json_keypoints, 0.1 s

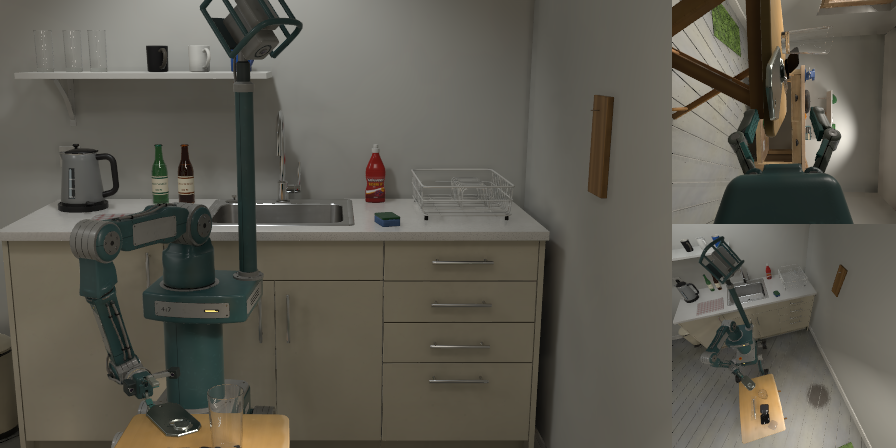R 444 35 18, 76 65 -4, 3 2 100, 56. Base. Camera 2126 636 810, -97 -10 -21, -10 99 0
{"arm": {"points": [352.7, -43.4, 22.0, 442.6, 34.0, -20.5, 444.6, 35.9, 55.8]}, "base": [0.0, 0.0, 0.000]}

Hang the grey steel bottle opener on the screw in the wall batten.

{"arm": {"points": [362.7, -31.1, 6.4, 454.3, 46.4, -31.8, 454.2, 46.4, 44.6]}}
